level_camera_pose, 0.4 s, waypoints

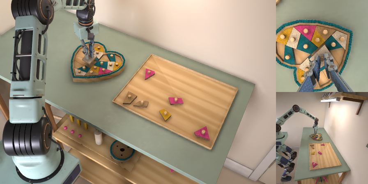R -201 888 1008, -2 100 1, -82 -1 -57, 12. Base. Camera 974, 3 75 66, 100 -4 0
R450722502498600501418499443012 B500500500

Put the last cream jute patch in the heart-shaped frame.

R450723502497600501418498443000
